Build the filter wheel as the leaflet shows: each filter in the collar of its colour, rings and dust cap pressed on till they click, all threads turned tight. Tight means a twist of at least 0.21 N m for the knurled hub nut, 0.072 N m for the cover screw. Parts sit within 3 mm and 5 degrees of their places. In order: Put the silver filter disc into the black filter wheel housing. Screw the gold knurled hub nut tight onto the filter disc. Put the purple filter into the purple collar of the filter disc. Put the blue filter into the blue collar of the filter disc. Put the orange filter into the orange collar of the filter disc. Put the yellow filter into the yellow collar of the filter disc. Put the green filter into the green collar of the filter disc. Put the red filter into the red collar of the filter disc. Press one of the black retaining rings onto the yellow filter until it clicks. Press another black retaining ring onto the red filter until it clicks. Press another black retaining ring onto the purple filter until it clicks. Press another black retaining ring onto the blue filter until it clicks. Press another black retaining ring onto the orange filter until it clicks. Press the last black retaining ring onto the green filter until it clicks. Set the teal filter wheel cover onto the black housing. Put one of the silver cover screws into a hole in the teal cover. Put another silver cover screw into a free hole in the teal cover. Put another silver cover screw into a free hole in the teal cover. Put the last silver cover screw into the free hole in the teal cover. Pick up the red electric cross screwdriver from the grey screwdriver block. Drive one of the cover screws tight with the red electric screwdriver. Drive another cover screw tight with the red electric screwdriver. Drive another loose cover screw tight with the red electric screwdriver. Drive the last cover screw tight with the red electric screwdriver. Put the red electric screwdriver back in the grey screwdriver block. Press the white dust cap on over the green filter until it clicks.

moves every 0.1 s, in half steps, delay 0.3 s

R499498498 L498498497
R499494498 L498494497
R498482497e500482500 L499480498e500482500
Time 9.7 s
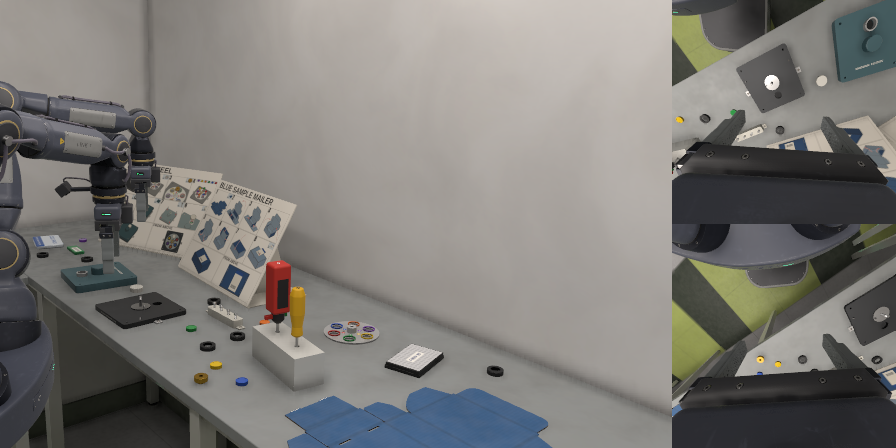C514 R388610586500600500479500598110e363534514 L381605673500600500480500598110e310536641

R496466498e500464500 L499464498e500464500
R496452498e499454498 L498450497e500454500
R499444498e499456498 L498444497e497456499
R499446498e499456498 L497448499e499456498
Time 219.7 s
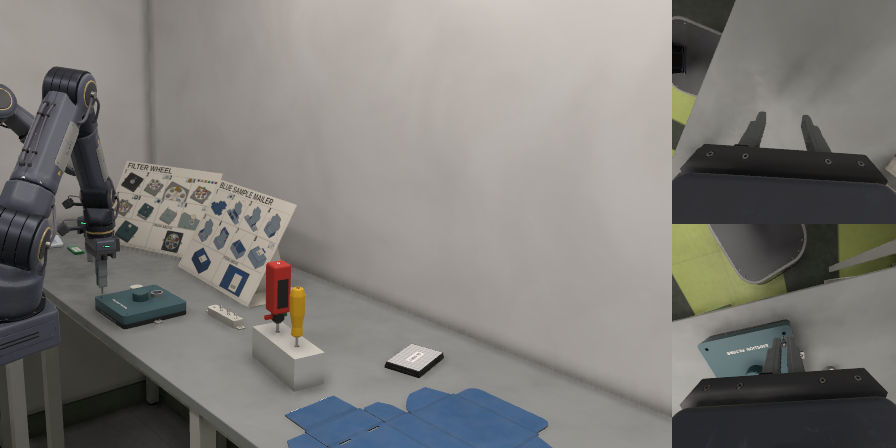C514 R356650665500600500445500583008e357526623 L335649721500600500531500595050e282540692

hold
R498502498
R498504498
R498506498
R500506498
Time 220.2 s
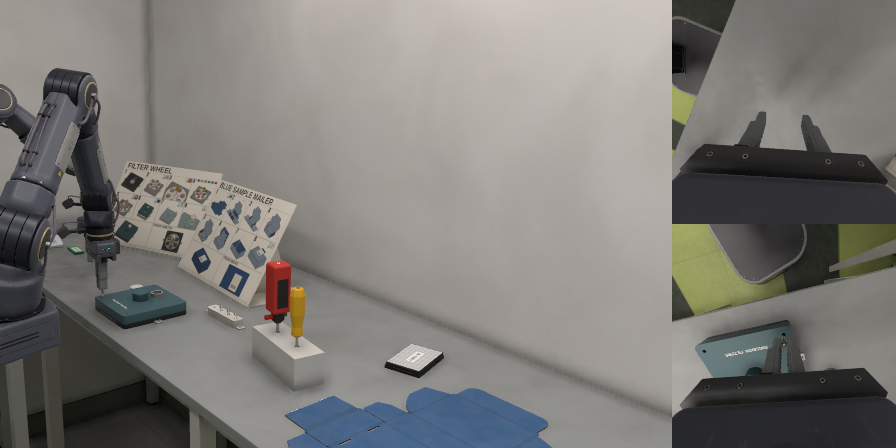C514 R356651665500600500445500583008e357526623 L335649721500600500531500595050e282540692

hold
hold
R500496498
R500486498
R500478498
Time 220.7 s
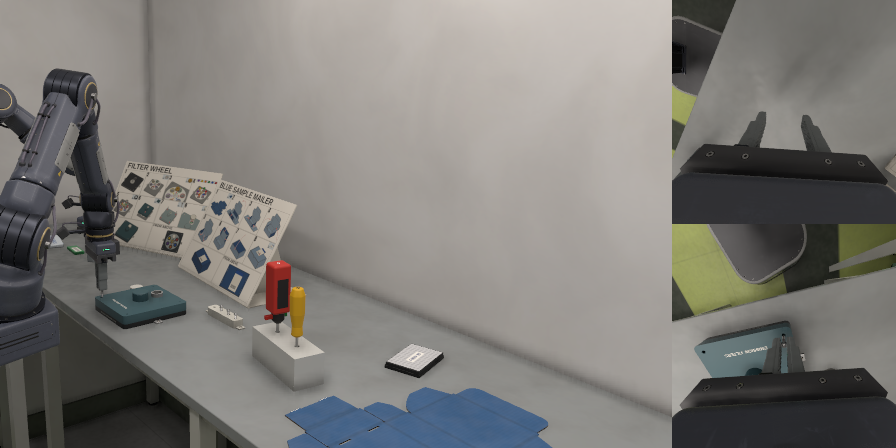C514 R355652665500600500445500583008e357527624 L335649721500600500531500595050e282540692

R498476498
R498484498
hold
hold
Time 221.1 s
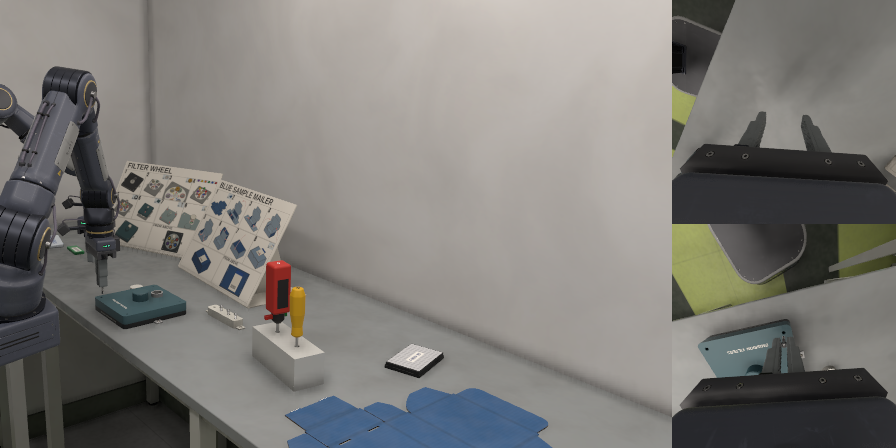C514 R356649665500600500445500583008e357525622 L335649721500600500531500595050e282540692

hold
R497508497
R495516495
R497518495500498500500
R498514498
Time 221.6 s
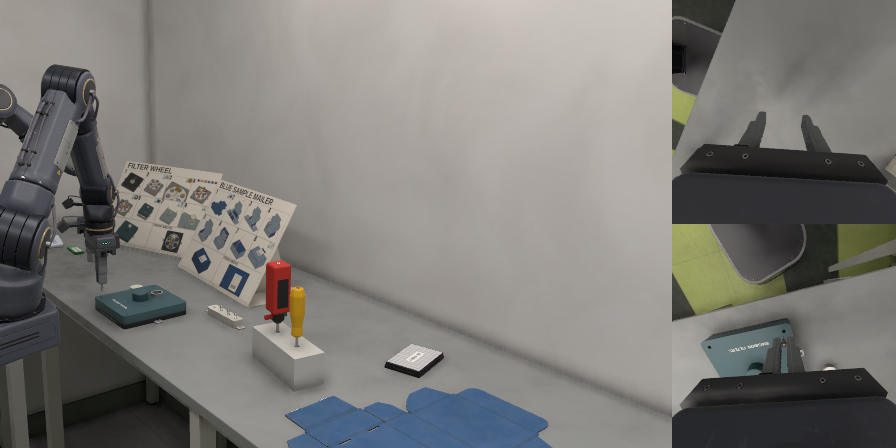C514 R355648665500600500445500583008e357524621 L335649721500600500531500595050e282540692

hold
hold
hold
R499502496
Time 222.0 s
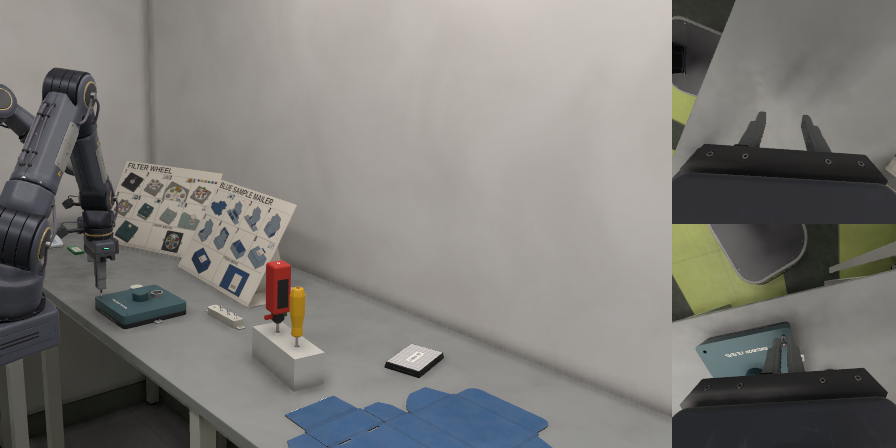C514 R355651665500600500444500583008e357526623 L335649721500600500531500595050e282540692

R499504496
R500506498
R500504498
hold
R498500498
